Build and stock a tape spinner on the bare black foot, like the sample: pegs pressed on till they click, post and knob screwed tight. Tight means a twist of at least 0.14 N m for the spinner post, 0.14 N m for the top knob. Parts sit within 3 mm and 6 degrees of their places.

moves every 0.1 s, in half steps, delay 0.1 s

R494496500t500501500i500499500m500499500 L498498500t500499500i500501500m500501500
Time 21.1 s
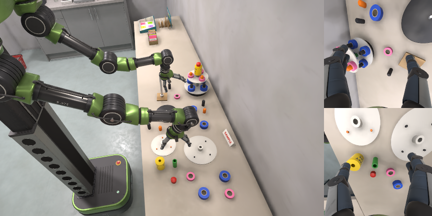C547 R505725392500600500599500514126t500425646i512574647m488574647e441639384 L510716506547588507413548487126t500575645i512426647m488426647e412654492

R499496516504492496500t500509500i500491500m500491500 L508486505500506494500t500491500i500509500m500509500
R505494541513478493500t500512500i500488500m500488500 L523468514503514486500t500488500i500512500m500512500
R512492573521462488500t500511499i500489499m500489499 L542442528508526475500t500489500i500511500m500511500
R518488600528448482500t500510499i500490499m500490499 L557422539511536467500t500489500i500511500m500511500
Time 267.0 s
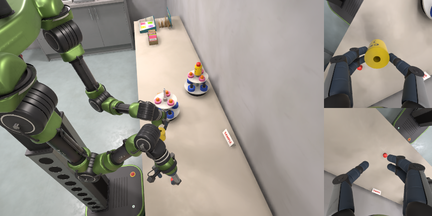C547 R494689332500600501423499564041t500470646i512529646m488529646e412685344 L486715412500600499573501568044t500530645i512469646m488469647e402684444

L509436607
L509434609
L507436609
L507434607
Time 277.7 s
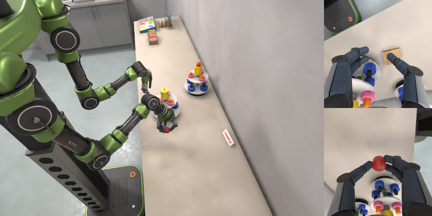C547 R494717417500600500400500500023t500480644i512520646m488521646e416683359 L461727512500600500536500593041t500530646i512471647m488472646e382685451

R486444613500464500500
R486444613500464500500
R486446613502464500500
R487446611502464500500
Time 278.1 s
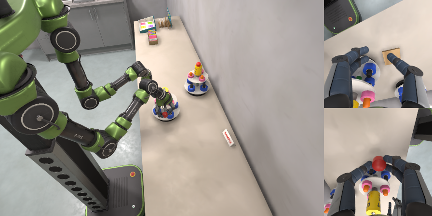C547 R492707437500600499402500478023t500480644i512520646m488521646e423679371 L461727512500600500536500593041t500530646i512471647m488472646e382685451

R487444611502464500500
R485444611502464500500
R485446609502466500500
R487452599502468500500
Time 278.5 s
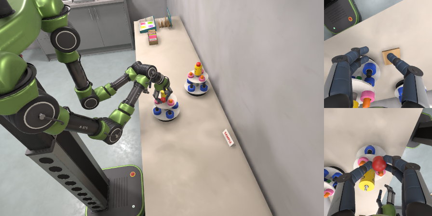C547 R490697458500600500410500457023t500480644i512520646m488521646e428672384 L461727512500600500536500593041t500530646i512471647m488472646e382685451

R488460587502472500500
R492476564502478500500
R493488540500486500500
R497498518502492500500
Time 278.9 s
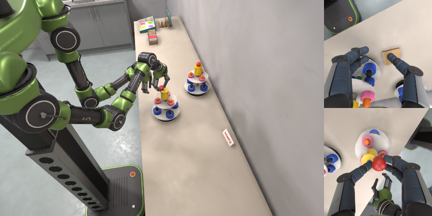C547 R488690475499600500419499441023t500480644i512520646m488521646e432665395 L461727512500600500536500593041t500530646i512471647m488472646e382685451

R498498506
hold
hold
hold
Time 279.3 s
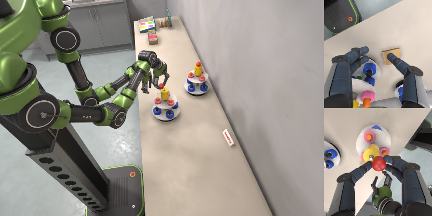C547 R488690478499600500421500438023t500480644i512520646m488521646e432663397 L461727512500600500536500593041t500530646i512471647m488472646e382685451

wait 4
R496498496
hold
hold
R498498496
hold
hold
R510504507
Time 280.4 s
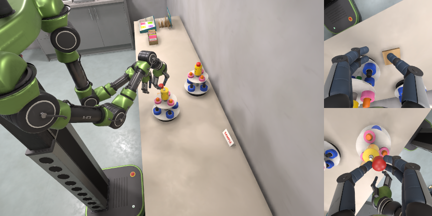C547 R488690477499600501421500438023t500480644i512520646m488521646e432664396 L461727512500600500536500593041t500530646i512471647m488472646e382685451

R519508515
R523512518
R519514515
R509518509
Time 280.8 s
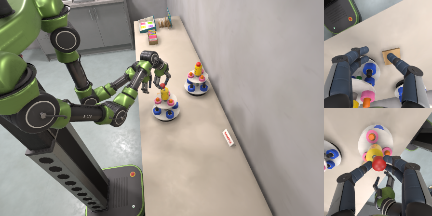C547 R491692480499600500421500438023t500480644i512520646m488521646e434661398 L461727512500600500536500593041t500530646i512471647m488472646e382685451

R504518502 L498498498
R500516498500500498500
R498514496
hold
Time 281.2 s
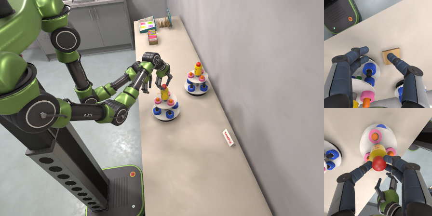C547 R492695481499600500421500438023t500480644i512520646m488521646e434661399 L461727512500600500536500593041t500530646i512471647m488472646e382685451

hold
hold
R498502496500544500500i500491497m500491497
R496504496498590500500t500510497m500490497
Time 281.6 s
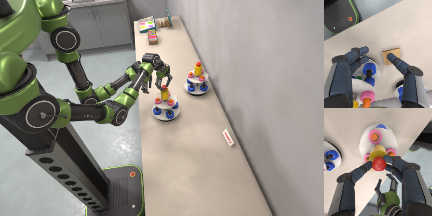C547 R492696481500600500421500438023t500480644i512520646m488521646e434661398 L461727512500600500536500593041t500530646i512471647m488472646e382685451

R496502496498622500500
R496500496498630498500
R498498496500630498500
R498498496500630498500
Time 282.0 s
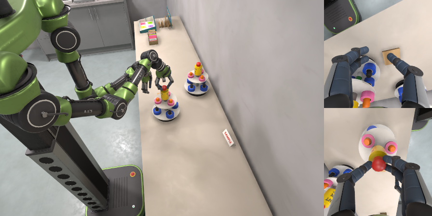C547 R492697481499600500400499497022t500480645i512519645m488520646e434655405 L461727512500600500536500593041t500530646i512471647m488472646e382685451

R498498496498626498500
R498496498498620498500t500510497i500494499m500493498
R498496496498592498500t500504499i500497499m500497499
R498496496500554500500t500499500i500501500m500501500
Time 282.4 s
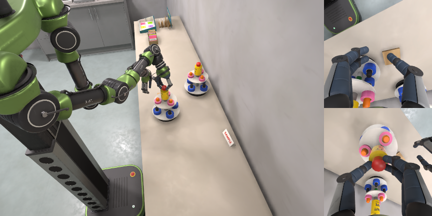C547 R492697481499600500427500568022t500480645i512519645m488520646e439639416 L461727512500600500536500593041t500530646i512471647m488472646e382685451

R498496496500492500500t500498500i500502500m500502500
R498496498500436500500t500497500i500503500m500503500
R498496498500394500500
R498496496500376500500
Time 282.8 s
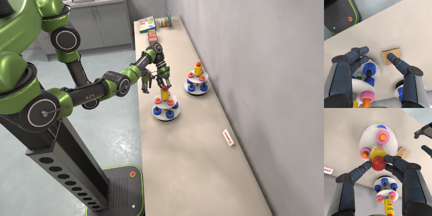C547 R492697481499600500432500573028t500477645i512522646m488522646e439637417 L461727512500600500536500593041t500530646i512471647m488472646e382685451

R498498496500368500500
R498500496502364498500t500499500
R498500498502364498500i500501500m500501500
R498498496502364498500
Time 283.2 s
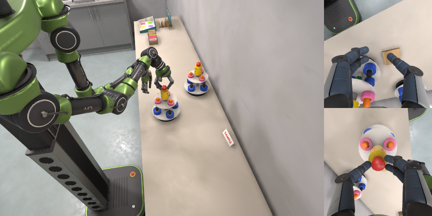C547 R492697481499600499400499503030t500476645i512523646m488523646e434654406 L461727512500600500536500593041t500530646i512471647m488472646e382685451

R500496498500386498500t500501500i500501501
R500496498502424498500t500505499i500497500m500497500
R500498498502488500500t500501500i500501500m500501500
R498500496500558500500t500505499i500497500m500497500
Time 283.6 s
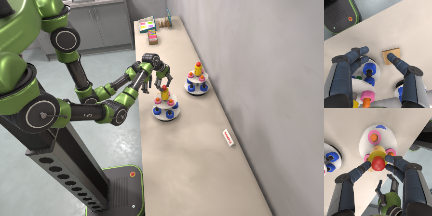C547 R492697481500600499422500437030t500476645i512523646m488524646e434661398 L461727512500600500536500593041t500530646i512471647m488472646e382685451

R496500496500608500500t500509497i500494498m500494498
R496498498500630500500t500511496i500491498m500491498
R498498496500636498500
R498496496498638498500t500511497i500493499m500493499
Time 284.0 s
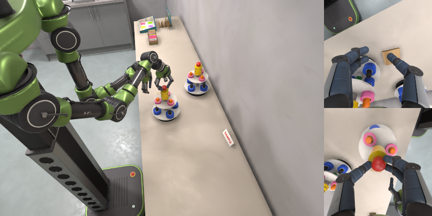C547 R492697481499600500402499481024t500479644i512520645m488520645e434657403 L461727512500600500536500593041t500530646i512471647m488472646e382685451

R498496496498636498500i500493498
R498496496498634498500i500492498
R498496496498616498500t500506498i500496499m500496499
R498494496498578500500t500501500i500499500m500500499
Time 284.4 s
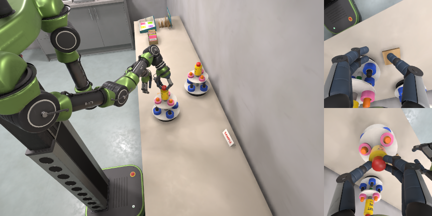C547 R492697481499600500420499560023t500480644i512520646m488520646e438642415 L461727512500600500536500593041t500530646i512471647m488472646e382685451

R498496496498522500500t500499500i500501500m500502500
R498496496500458500500t500498500i500502500m500503500
R498496496500410500500m500502500
R496498496500382500500
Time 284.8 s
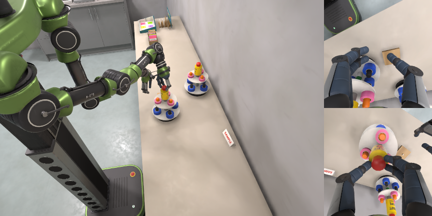C547 R492697481500600500436500577027t500477645i512522646m488521646e440635418 L461727512500600500536500593041t500530646i512471647m488472646e382685451

R496498496500370500500t500500499
R496498496500366498500
R498498496500364498500
R500498496500364498500
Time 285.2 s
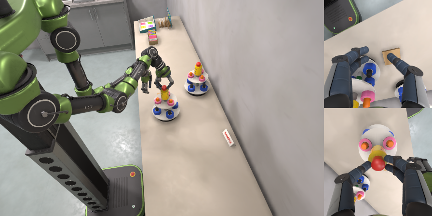C547 R492697481499600499401499511029t500476644i512522646m488523646e434653407 L461727512500600500536500593041t500530646i512471647m488472646e382685451

R500498498502374498500t500497502i500499501m500498501
R500498498502410498500t500501500i500499500m500499500
R498498498502460500500t500506499i500495499m500495499
R498498496500530500500t500513496i500491497m500491497
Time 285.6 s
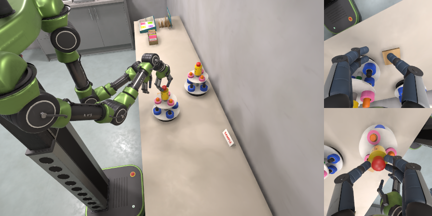C547 R492697481500600500420500440030t500475645i512522646m488522646e434661399 L461727512500600500536500593041t500530646i512471647m488472646e382685451

R498500496500588500500i500491498
R498500496500624500500t500510497i500491498m500492498
R498498496500636500500t500510497i500492498m500492498
R498498496500638498500
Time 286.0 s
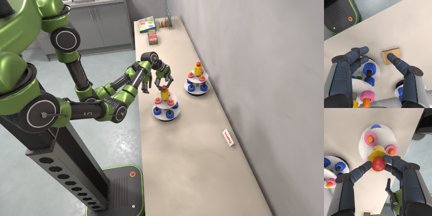C547 R492697481499600500404499473024t500479644i512519646m488520645e433658402 L461727512500600500536500593041t500530646i512471647m488472646e382685451

R498498498498636498500
R498498498498634498500
R498496496498626500500t500508498i500494498m500494498
R498496494498592498500t500503500i500498500m500498500
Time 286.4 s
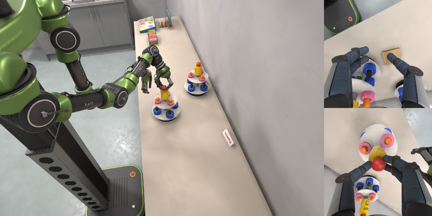C547 R492697481499600500416499554023t500479644i512519646m488519646e437644414 L461727512500600500536500593041t500530646i512471647m488472646e382685451

Rt500499500i500501500m500501500
R500498498500482500500t500498500i500502500m500502500
R500498498502428502500
R498498496502390502500
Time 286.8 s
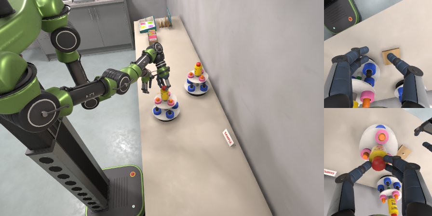C547 R492697481500600499440501580027t500477644i512521646m488521646e441633419 L461727512500600500536500593041t500530646i512471647m488472646e382685451

R496498494500372500500
R496498496500366498500
R498498498500364498500t500501500
R500498498502364498500
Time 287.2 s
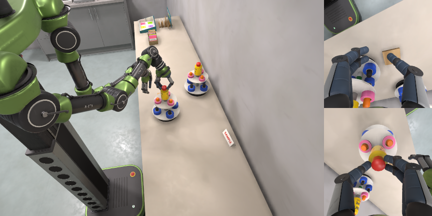C547 R492697481499600499402499520028t500476644i512522646m488522646e435652409 L461727512500600500536500593041t500530646i512471647m488472646e382685451

R500498498502364498500t500498501m500500501
R498498498502392498500t500501500i500498500m500499500
R500498498502436498500t500507499i500495499m500495499
R498498496500504500500t500512496i500491497m500491497
